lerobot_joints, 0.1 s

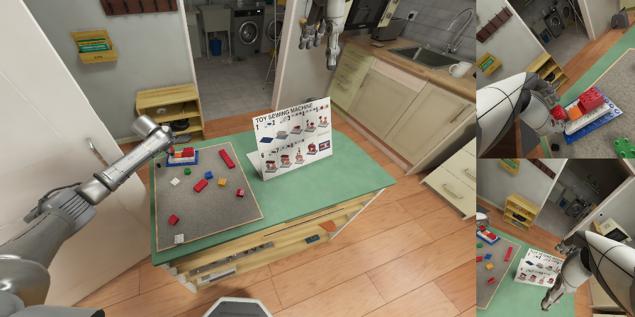R joints 89 59 -39 100 -103 100 -133, 585 -144 590, 0 0 -100, 99 16 0, 104, tips 9 -10 133, 25 112 135, 6 113 135, -11 113 131. L joints 36 39 -36 78 26 -60 44, 767 356 108, 2 0 -100, -99 -14 -2, 41, tips 14 -22 134, 25 -80 135, 7 -80 135, -11 -45 63. Torso joints 889. Base. Camera 136 4 736, 67 3 -74, 4 -100 0
{"right_j1.pos": 88.7, "right_j2.pos": 58.8, "right_j3.pos": -39.2, "right_j4.pos": 99.9, "right_j5.pos": -102.6, "right_j6.pos": 100.5, "right_j7.pos": -132.9, "right_grip.pos": 100, "right_thumb_x.pos": 8.8, "right_thumb_y.pos": -10.0, "right_thumb_z.pos": 133.1, "right_index_x.pos": 24.9, "right_index_y.pos": 112.2, "right_index_z.pos": 134.9, "right_middle_x.pos": 6.5, "right_middle_y.pos": 112.7, "right_middle_z.pos": 135.3, "right_ring_x.pos": -11.4, "right_ring_y.pos": 113.1, "right_ring_z.pos": 131.3, "left_j1.pos": 36.3, "left_j2.pos": 39.2, "left_j3.pos": -36.0, "left_j4.pos": 78.3, "left_j5.pos": 26.4, "left_j6.pos": -60.2, "left_j7.pos": 43.8, "left_grip.pos": 40, "left_thumb_x.pos": 13.9, "left_thumb_y.pos": -22.1, "left_thumb_z.pos": 133.6, "left_index_x.pos": 25.3, "left_index_y.pos": -79.8, "left_index_z.pos": 135.2, "left_middle_x.pos": 7.0, "left_middle_y.pos": -79.5, "left_middle_z.pos": 135.4, "left_ring_x.pos": -10.6, "left_ring_y.pos": -45.1, "left_ring_z.pos": 63.0, "t1.pos": 888.6, "forward.pos": 0.0, "left.pos": 0.0, "turn_left.pos": 0.0}

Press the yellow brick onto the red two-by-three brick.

{"right_j1.pos": 88.6, "right_j2.pos": 58.8, "right_j3.pos": -39.2, "right_j4.pos": 99.9, "right_j5.pos": -102.6, "right_j6.pos": 100.5, "right_j7.pos": -132.9, "right_grip.pos": 100, "right_thumb_x.pos": 8.8, "right_thumb_y.pos": -9.9, "right_thumb_z.pos": 133.1, "right_index_x.pos": 24.9, "right_index_y.pos": 112.2, "right_index_z.pos": 134.9, "right_middle_x.pos": 6.5, "right_middle_y.pos": 112.7, "right_middle_z.pos": 135.4, "right_ring_x.pos": -11.4, "right_ring_y.pos": 113.1, "right_ring_z.pos": 131.4, "left_j1.pos": 34.9, "left_j2.pos": 39.3, "left_j3.pos": -37.1, "left_j4.pos": 86.2, "left_j5.pos": 25.7, "left_j6.pos": -64.5, "left_j7.pos": 45.3, "left_grip.pos": 50, "left_thumb_x.pos": 13.5, "left_thumb_y.pos": -16.2, "left_thumb_z.pos": 134.3, "left_index_x.pos": 25.3, "left_index_y.pos": -84.8, "left_index_z.pos": 135.2, "left_middle_x.pos": 7.0, "left_middle_y.pos": -85.1, "left_middle_z.pos": 135.5, "left_ring_x.pos": -10.6, "left_ring_y.pos": -43.0, "left_ring_z.pos": 70.0, "t1.pos": 888.6, "forward.pos": 0.1, "left.pos": 0.0, "turn_left.pos": 0.0}
